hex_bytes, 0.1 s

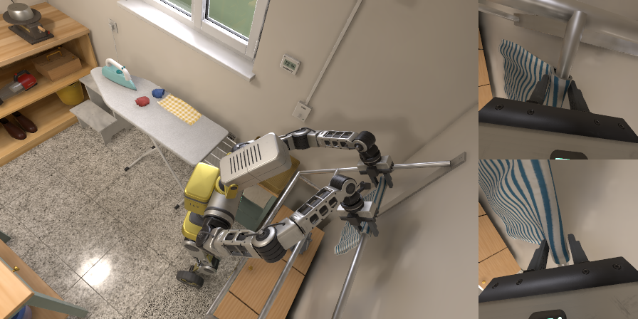R 576 750 301, 66 61 -44, 51 -79 -34, 38. L 706 750 497, 65 62 -44, 51 -79 -35, 38. Base. Camera 2195, 14 80 58, 98 -18 0

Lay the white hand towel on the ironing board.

800800800800800800AD5800800800800800800AF3800800800
